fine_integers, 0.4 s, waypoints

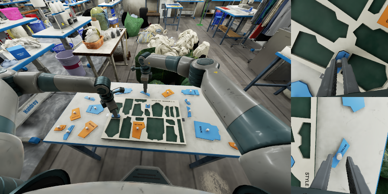R 718 45 51, 0 0 -100, 100 -6 0, 32. L 477 233 40, 0 -1 -100, -79 -61 0, 12. Base. Head 4 49. Camera 135 7 626, 66 4 -75, 7 -100 0
71811,4524,5079,22843,21551,-9,3163,47721,23273,3995,28120,-13894,52,1242,0,0,0,665,8498

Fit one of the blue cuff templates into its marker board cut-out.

71725,4605,4737,22829,21551,31,3163,47718,23273,3972,28130,-13878,52,42,-60,-22,-3,652,8498
